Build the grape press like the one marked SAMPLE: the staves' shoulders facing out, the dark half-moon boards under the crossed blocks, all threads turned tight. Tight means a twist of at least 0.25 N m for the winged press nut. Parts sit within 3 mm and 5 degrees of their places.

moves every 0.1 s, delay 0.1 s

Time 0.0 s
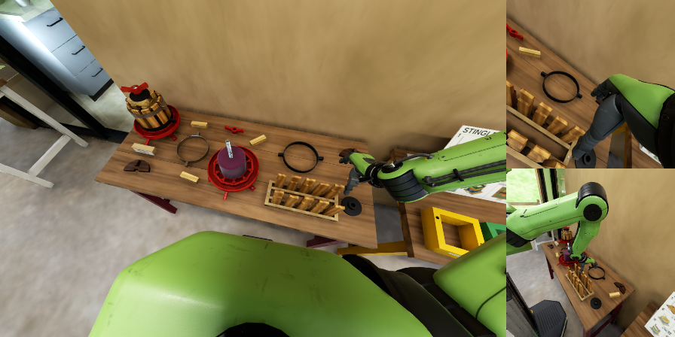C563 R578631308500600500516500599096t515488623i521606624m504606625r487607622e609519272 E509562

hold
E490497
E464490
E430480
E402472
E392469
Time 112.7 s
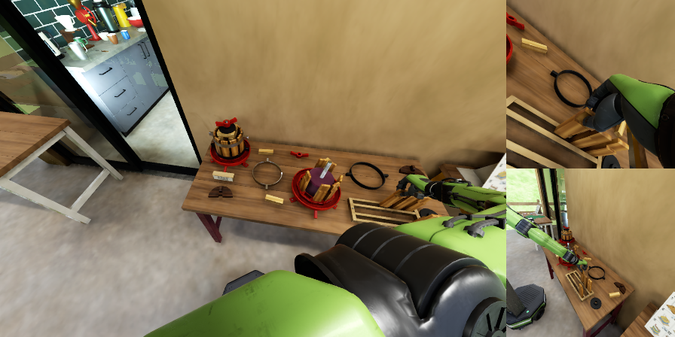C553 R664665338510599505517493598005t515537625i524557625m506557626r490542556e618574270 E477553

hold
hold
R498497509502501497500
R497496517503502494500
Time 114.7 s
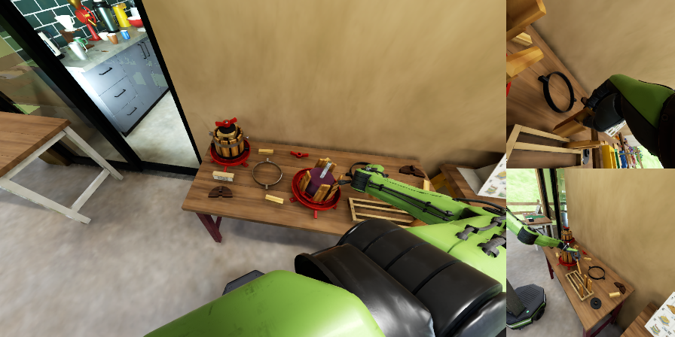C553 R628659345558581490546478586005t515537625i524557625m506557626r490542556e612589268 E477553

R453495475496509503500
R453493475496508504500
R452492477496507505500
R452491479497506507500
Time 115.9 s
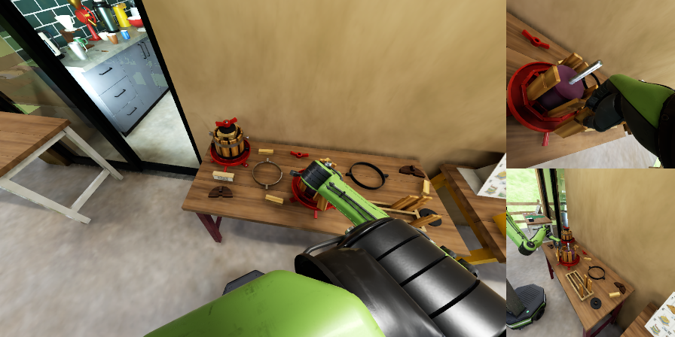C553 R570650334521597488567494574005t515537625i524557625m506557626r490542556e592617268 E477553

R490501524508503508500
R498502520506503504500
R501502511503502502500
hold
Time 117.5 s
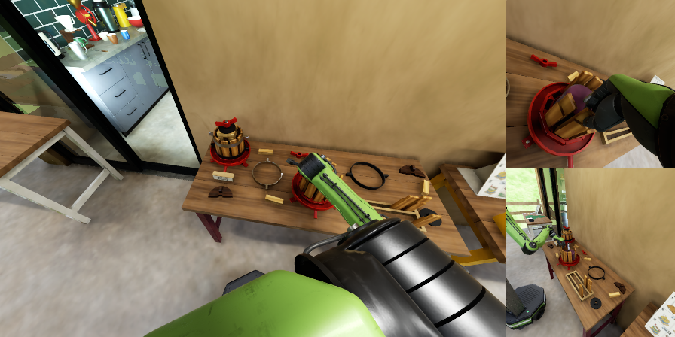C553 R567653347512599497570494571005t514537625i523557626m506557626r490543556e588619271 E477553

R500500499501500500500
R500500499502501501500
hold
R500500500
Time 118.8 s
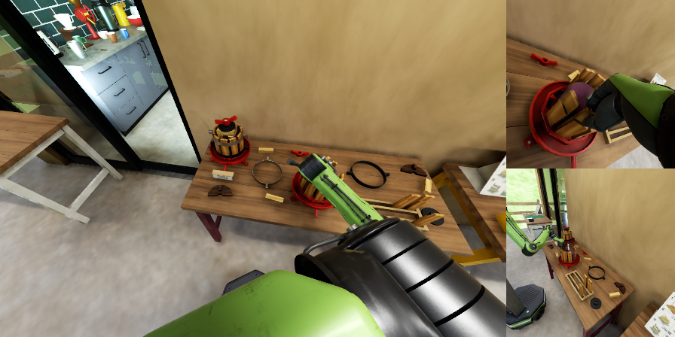C553 R567653346511599498571493570005t514537625i523557626m506557626r490543556e589618270 E477553

hold
hold
R500506500499500501500
R500511500t501510497i499495498m500496498
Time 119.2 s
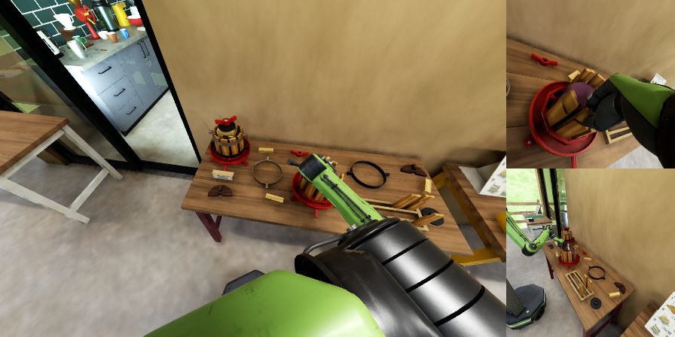C553 R568653346511599498571493570005t514537625i523557626m506557626r490543556e588619270 E477553

R500509499t500503499i500498499m500498499
R500503500t500499500i500501500m500501500
R500501500t500498500i500502500m500502500
Rt500497500i500504500m500504500
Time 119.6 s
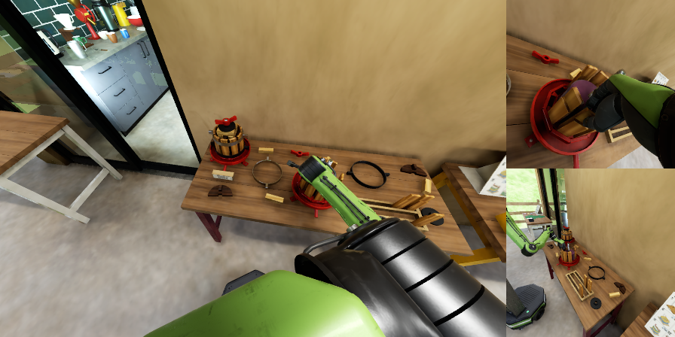C553 R568656347510599497571495570008t514535625i524558626m506558626r490543556e588619270 E477553

Rt500496500i500505500m500504500
Rt501491500i500509500m500508500r500498504
Rt501493500i500507500r500499505
Rr500499505
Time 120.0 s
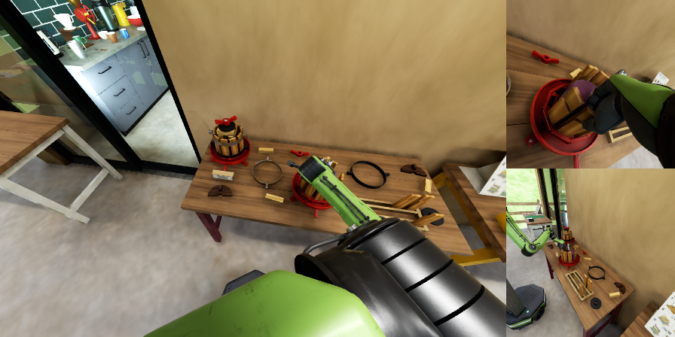C553 R568656346510599497571495570021t514529625i523565625m506564626r490542558e588619269 E477553

Ri500501500r500499505
Rr500499505
Rr500499504
Rr500499502
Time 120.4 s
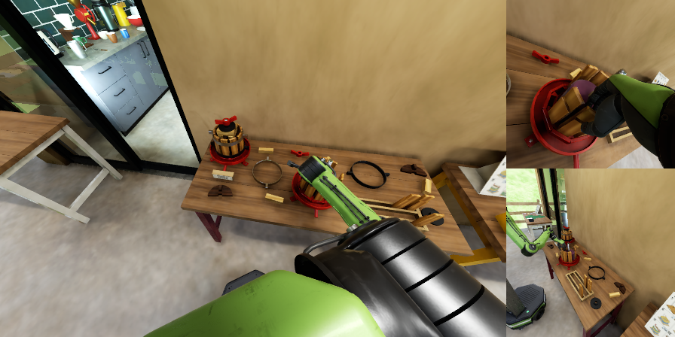C553 R568656346510599497571495570026t515526625i523567625m506567626r490541564e588619269 E477553

hold
hold
hold
hold
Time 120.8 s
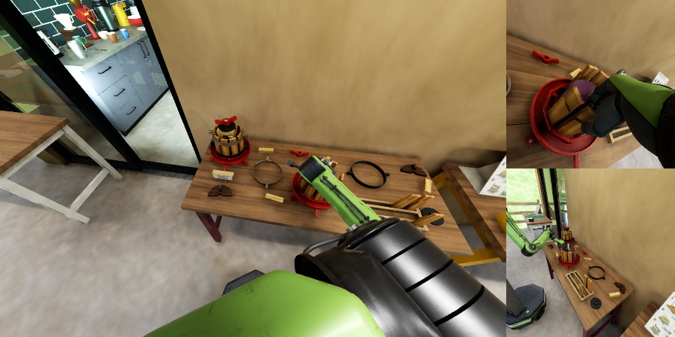C553 R568656346510599497571495570026t515526625i523567625m506567626r490540566e588619270 E477553

R502490496500498497500
R506481492500496494500
R513478488498496491500
R521482485496497489500
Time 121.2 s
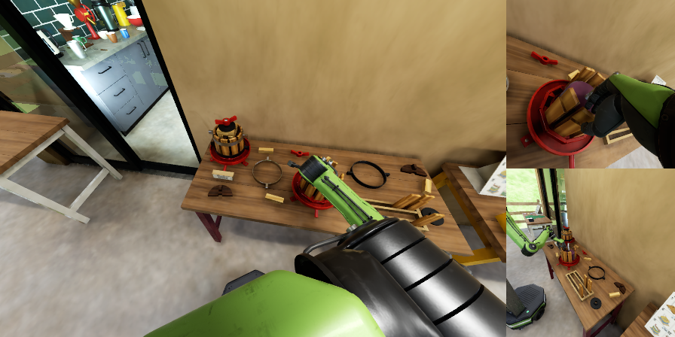C553 R570651344515599498568491573026t515526625i523567625m506567626r490540566e593616269 E477553

R531486487495498486500
R539489493494498484500
R546492502495498483500
R550495511497497484500
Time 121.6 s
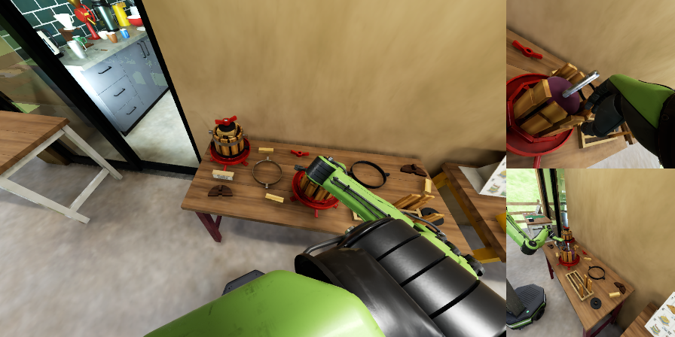C553 R584646340535593491563483576026t515526625i523567625m506567626r490540566e602605270 E477553

R551501518499496487500
R550507521500495490500
R549512522501493493500
R548515522502492495500
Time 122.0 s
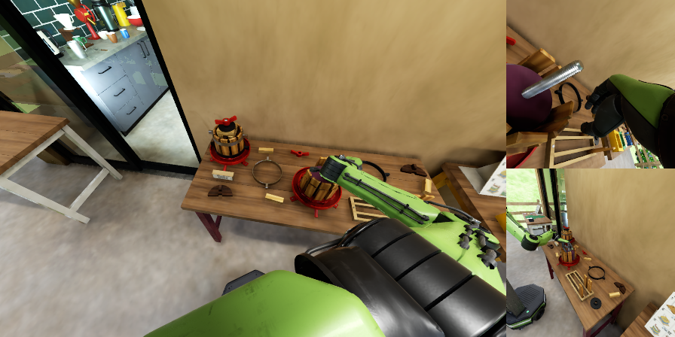C553 R605647347552585493554474580026t515526625i523567625m506567626r490540566e609593272 E477553

R548517521502492498500
R549517518502492500500
R549517515502491501500
R548516511502491502500
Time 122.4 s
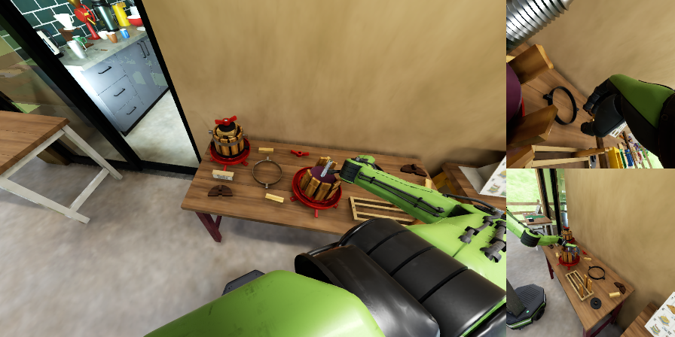C553 R625654356555584500544471585026t515526625i523567625m506567626r490540566e613586272 E477553

R547513507501491504500
R546511503501491505500
R544507500500491505500
R543505496499491506500
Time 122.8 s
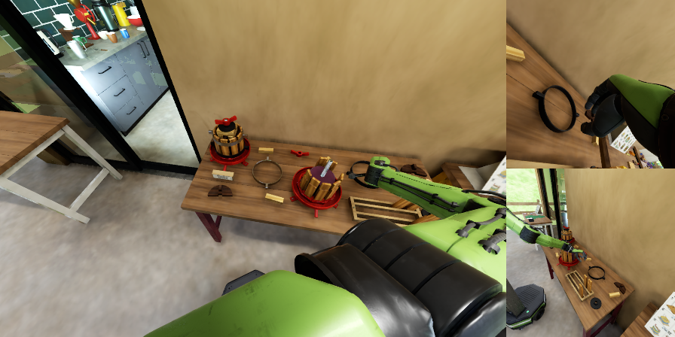C553 R645660359549587508535472590026t515526625i523567625m506567626r490540566e615580273 E477553

R541501493499492506500
R539499490498492507500
R536496486498493508500
R533494482497493508500
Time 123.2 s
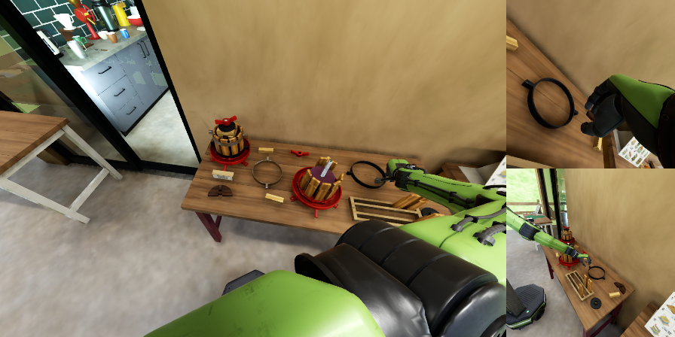C553 R661660355540591511526477594026t515526625i523567625m506567626r490540566e616575273 E477553

R530492478496493508500
R528491473495494509500
R523491470495495510500
R517493468495496509500
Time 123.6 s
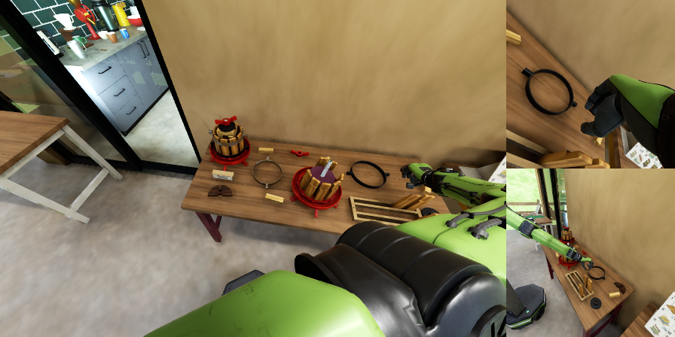C553 R673657345528596509520485597026t515526625i523567625m506567626r490540566e617572273 E477553

R511496471495497508500
R507498476496498506500
R503499486
hold
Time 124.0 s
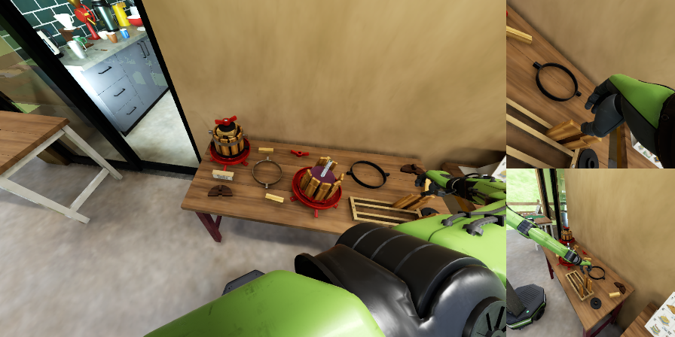C553 R677656334517598504517493598026t515526625i523567625m506567626r490540566e617573271 E477553

R499500500500500500500
hold
hold
R500504500e500505500
R500513500e500513500
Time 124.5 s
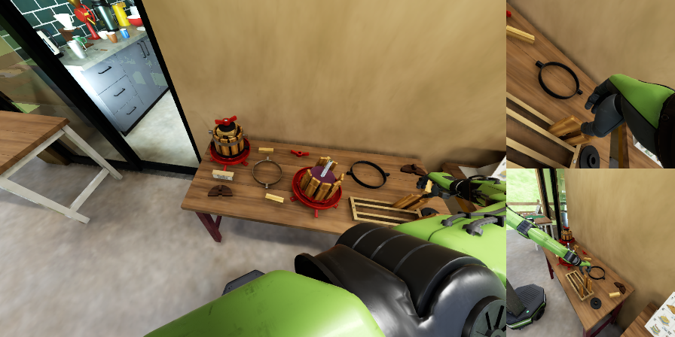C553 R677656334517598504517493598026t515526625i523567625m506567626r490540566e617573271 E477553

R500521500e500521500
R500525501e500524500
R500523501e500523500
R500518500e500519501
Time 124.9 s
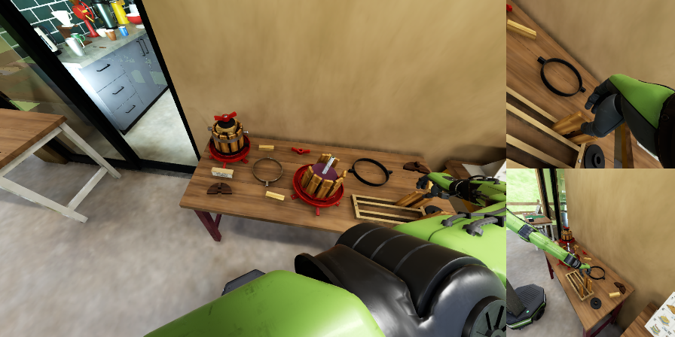C553 R677656334517598504517493598026t515526625i523567625m506567626r490540566e617574271 E477553

R500509500e500510501
hold
hold
hold
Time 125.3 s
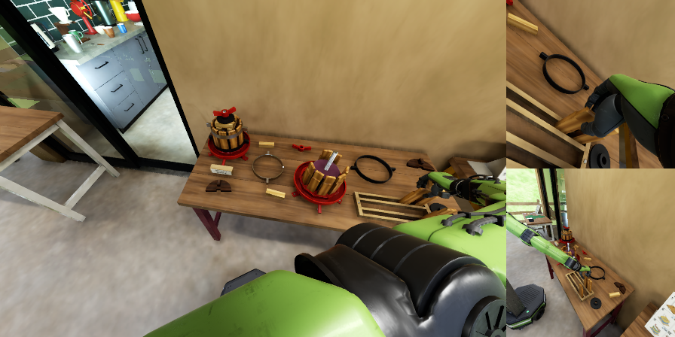C553 R677656334517598504517493598026t515526625i523567625m506567626r490540566e617572271 E477553

hold
Rt500504500i500497500m500497500
Rt500507500i500495500m500494500
Ri500495500
Rt500506500i500495500m500494500
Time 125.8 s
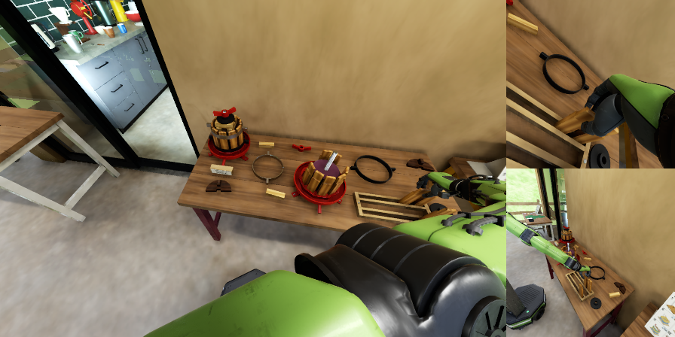C553 R677656334517598504517493598018t515530625i523564625m506563626r490540566e617573271 E477553

Rt500506500i500495500m500494500
Rt500506500i500495500m500494500
Rt500506500i500494500m500494500
Rt500501499i500494500m500499499
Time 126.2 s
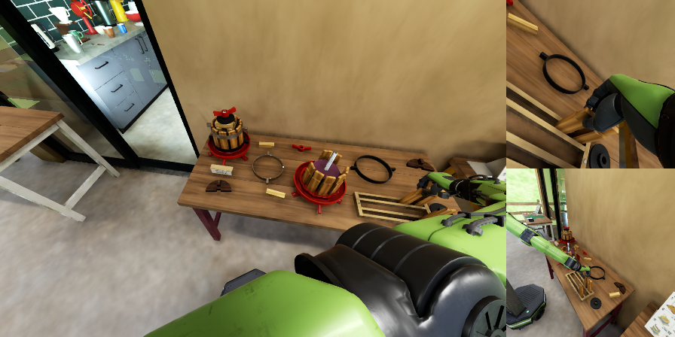C553 R677656334517598504517493598007t515535625i524559626m506558626r490540566e617573271 E477553

Rt500506498i500498499m500497498
Rt501512496i499497498m500496497r500500498
Rt502517495i499497498m500494497r500500497
Rt502515495i499495498
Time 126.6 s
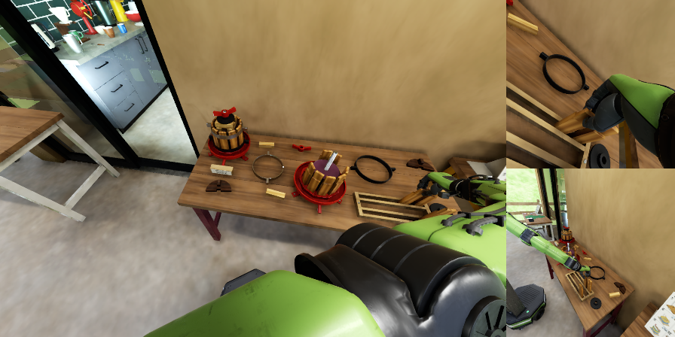C553 R677656334517598504517493598006t515536625i524557626m506557626r490540565e617573271 E477553

Rm499493497r500500497
Rt501513496r500500497
hold
Rr500500497
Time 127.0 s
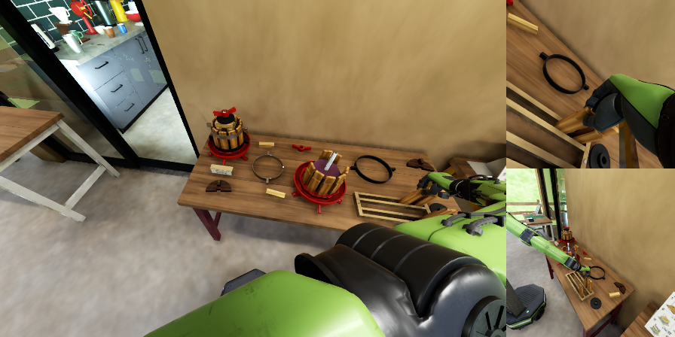C553 R677656334517598504517493598005t515537625i524558626m506557626r490540561e617573271 E477553

R500496500e500496500
R500489500r500501497e500490500
R500484500e500484500
R499484499e500484500
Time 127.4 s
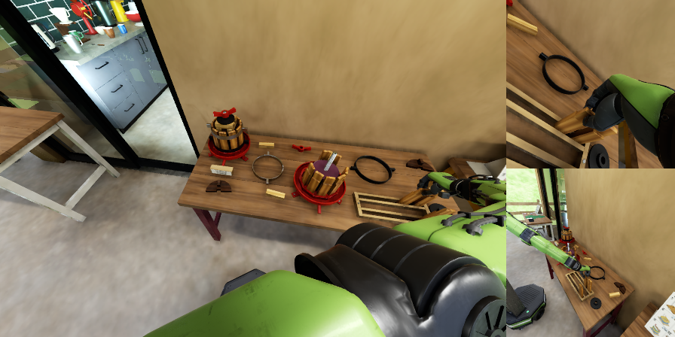C553 R677656334517598504517493598005t515537625i524558626m506557626r490541558e617572271 E477553

R499491499r500501499
hold
hold
Rr500501499
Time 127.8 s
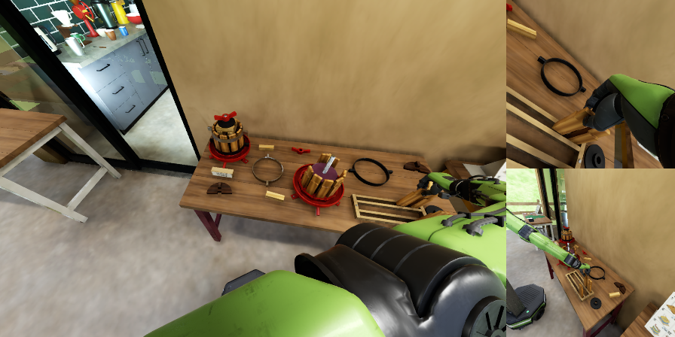C553 R677656334517598504517493598005t515537625i524558626m506557626r490542556e617573271 E477553

hold
R499498501
R497493506500499501500
R493488514500498502500
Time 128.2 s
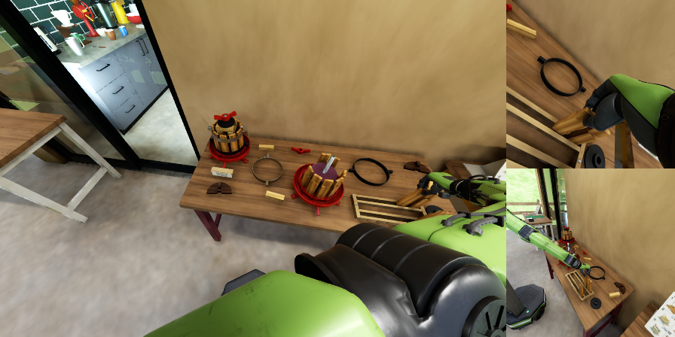C553 R677655334517598504517493598005t515537625i524558626m506557626r490543556e617572272 E477553

R485486526500496502500
R475488536501495501500
R468488542502494501500
R464488543503493501500
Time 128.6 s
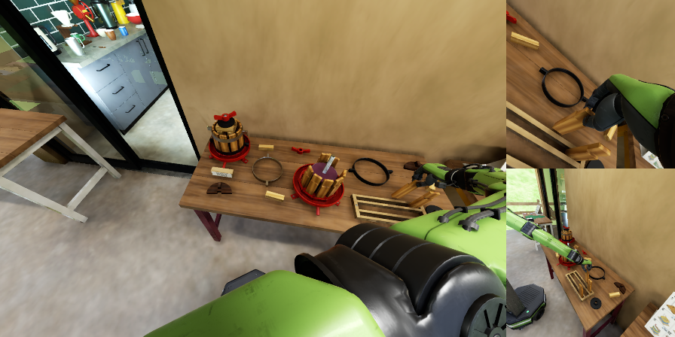C553 R670650346514599506511492599005t515537625i524558626m506557626r490543556e616567278 E477553

R462488542503493501500
R460488540503493500500
R458488538503493500500
R457487536503493501500
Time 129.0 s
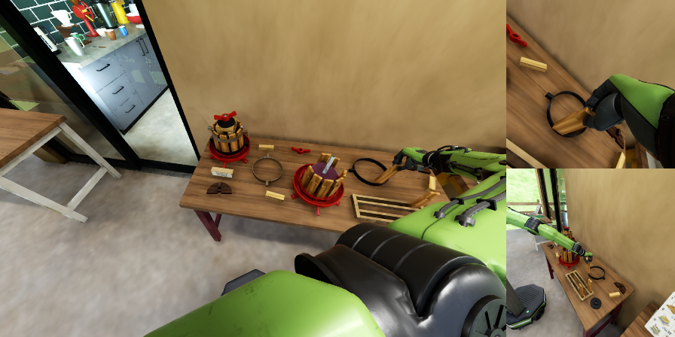C553 R654646363513599511501489599005t515537625i524558626m506557626r490543556e614561285 E477553

R455486533503493501500
R453486531503492500500
R451486529502492500500
R450486526502492500500i498493498m500494498
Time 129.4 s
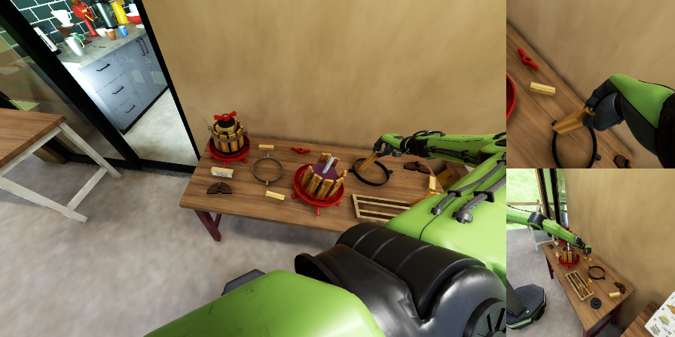C553 R635640377511598516491485598005t515537625i524558626m506557626r490543556e611555291 E477553

R449486523502492500500
R447486520502492500500
R446487517502492500500
R445488513501492499500
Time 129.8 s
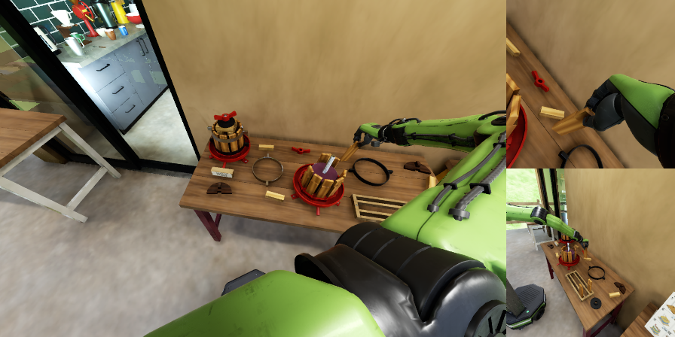C553 R614635387510598519480483596005t515537625i523558626m506557626r490543556e607548297 E477553

R444490508501491499500
R443493502500491499500
R443498495499491499500
R445502488498491499500
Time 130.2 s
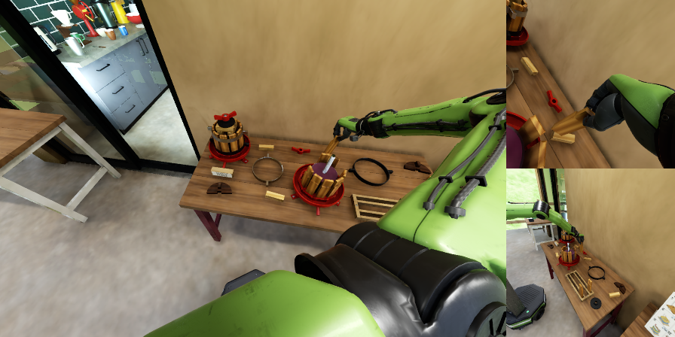C553 R591632389509597521468483593005t515537625i523557626m506557626r490543556e602541303 E477553

R454510481496491499500
R465517476495492498500
R479519476495495498500
R489517481496497498500
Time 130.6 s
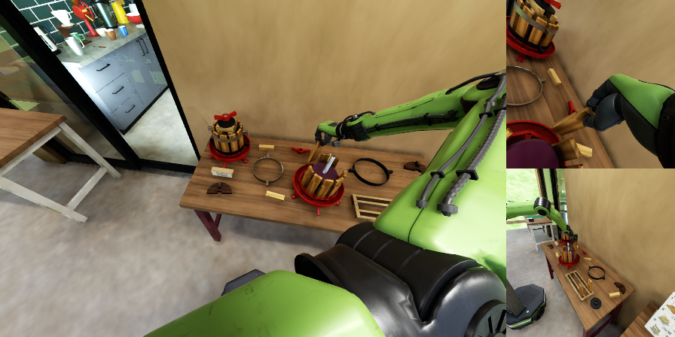C553 R574637381509598516457489590005t515537625i523557626m506557626r490543556e599539306 E477553

R496511488
hold
hold
hold
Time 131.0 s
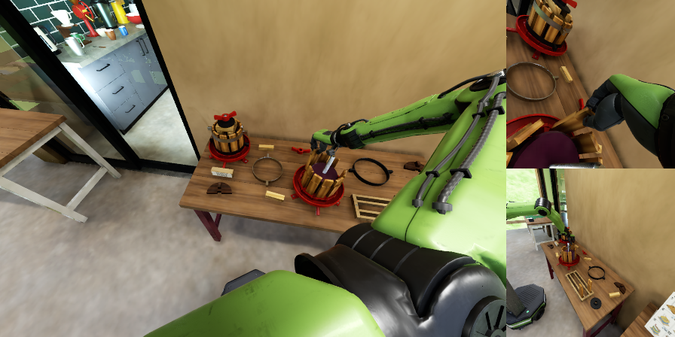C553 R572640377511598514456492589005t515537625i523557626m506557626r490543556e599540306 E477553

R501501498500499500500
R502503496500498499500
R502504495500498499500
R501503496500498499500
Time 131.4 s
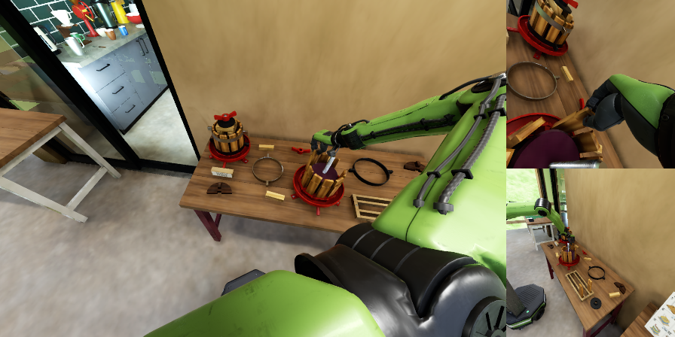C553 R573641376511598514454492588005t515537625i523557626m506557626r490543556e600541305 E477553

hold
R500500499
hold
hold
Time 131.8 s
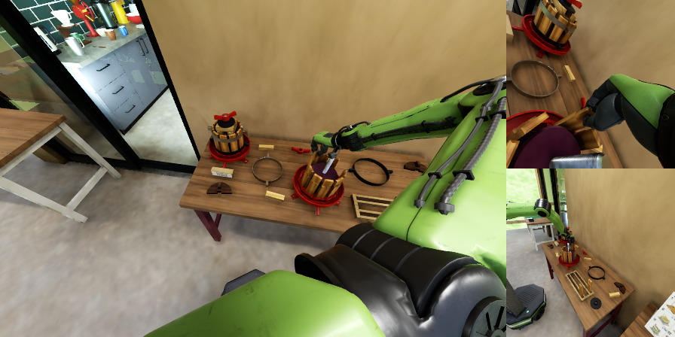C553 R573642375511598514453493588005t515537625i523557626m506557626r490543556e601541304 E477553

hold
R500504500e500505500
R499509500e500510500
R499512500e500513500
R500508500e500509500
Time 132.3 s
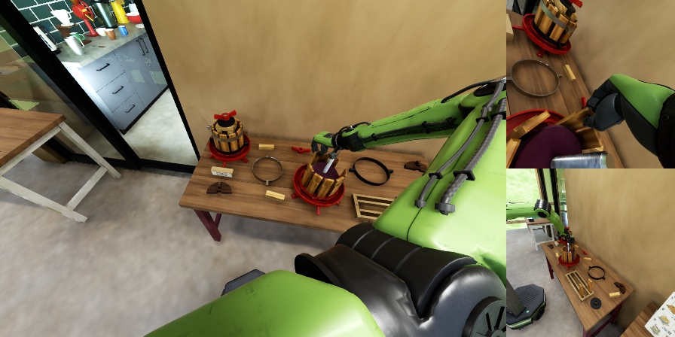C553 R573642375511598514453493588005t515537625i523557626m506557626r490543556e601542304 E477553

R500503500e500504500
hold
hold
R499500500
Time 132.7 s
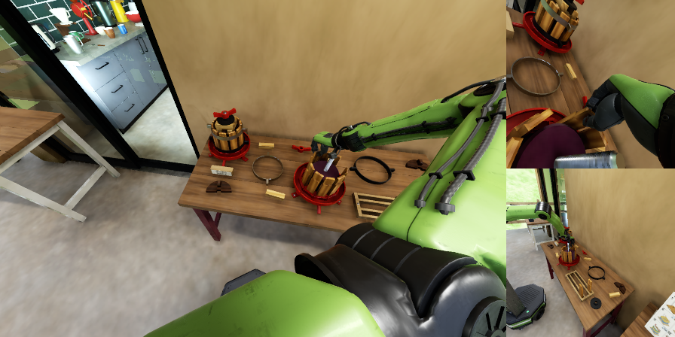C553 R573642375511598514453493588005t515537625i523557626m506557626r490543556e601541304 E477553

R500505500e500505500
R500509500e501510499
R500510500e501511499
hold
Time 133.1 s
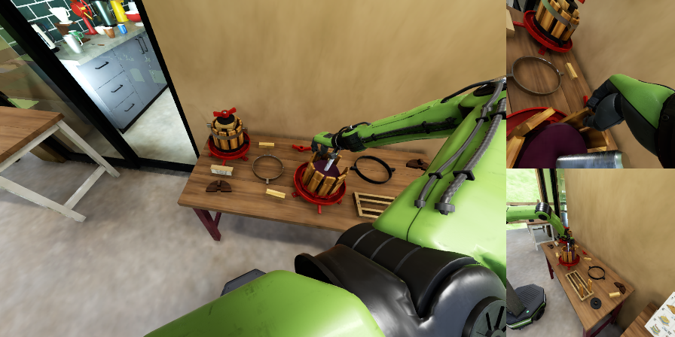C553 R573642375511598514453493588005t515537625i523557626m506557626r490543556e601542304 E477553

hold
hold
hold
Rt500508497i500496498m500496498
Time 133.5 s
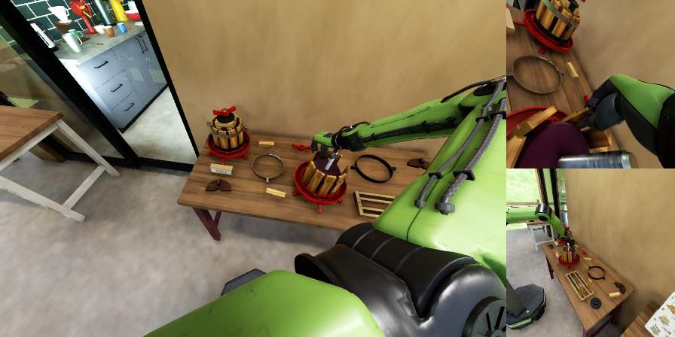C553 R573642375511598514453493588005t515537625i523557626m506557626r490543556e601541304 E477553

Rt500502500i500499500m500499500
Rt500499500i500501500m500501500
Rt500498500i499503500m500503500
Rt500497500i500504500m500504500
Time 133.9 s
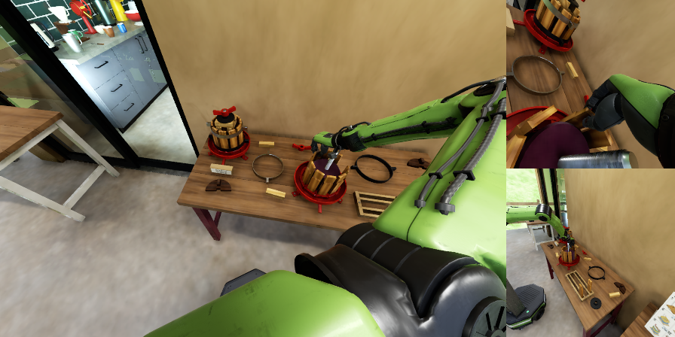C553 R573642375511598514453493588009t515535625i523559626m506559626r490543556e601541304 E477553

Rt500494500i500505500m500505500r500500501
Rt500491500i500508500m500508500r500499505
Rt500493499m500506499r500497506
Ri500504500r500497507
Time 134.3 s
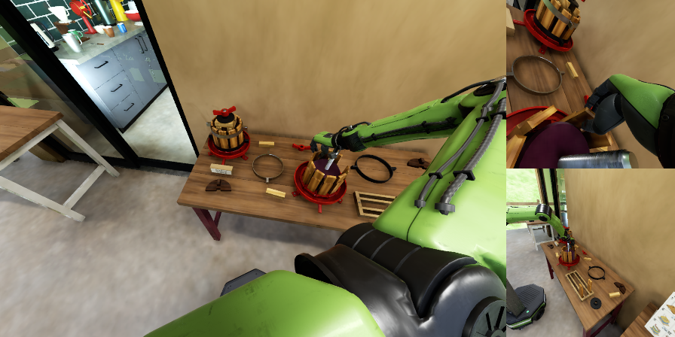C553 R573642375511598514453493588024t515527625i523567626m506566626r490541560e601541304 E477553

Rr500499505
Rr500500504
hold
hold
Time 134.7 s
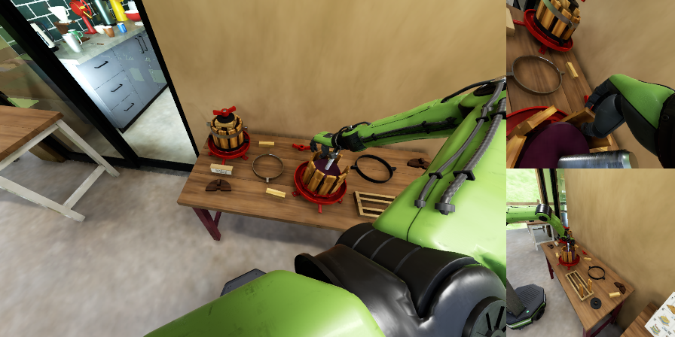C553 R573642375511598514453493588027t515526624i523568626m506567625r490540566e601541304 E477553

Rr500500501
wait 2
R492499497498498503500
R485498493497497506500
R480494493496496508500
R481490495496496510500
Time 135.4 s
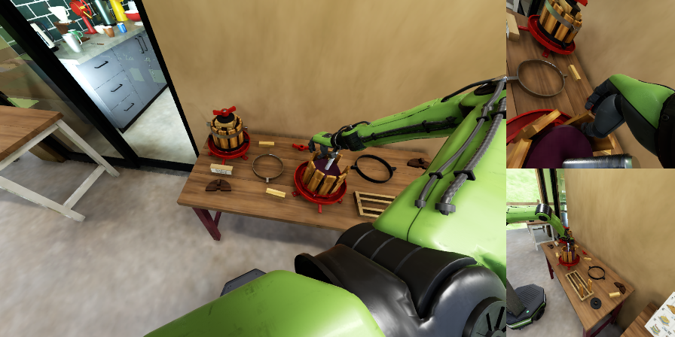C553 R569641373506599512451493587027t515526624i523568626m506567625r490540566e601541304 E477553

R486483503497496511500
R495478510498497511500
R511478516499500509500
R526481519501503507500
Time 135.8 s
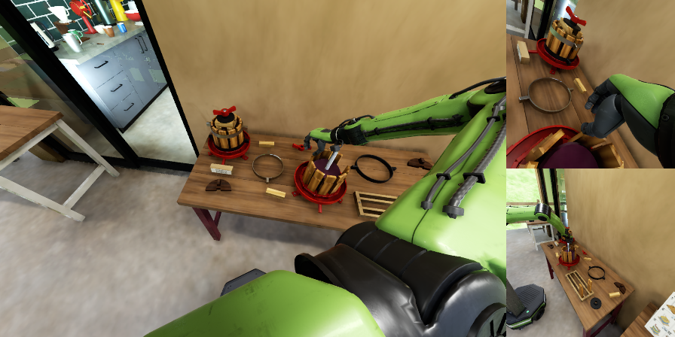C553 R564634376491599508448489585027t515526624i523568626m506567625r490540566e602540302 E477553

R539488518501505505500
R548494515501507503500
R554500510501508501500
R554502505501508499500
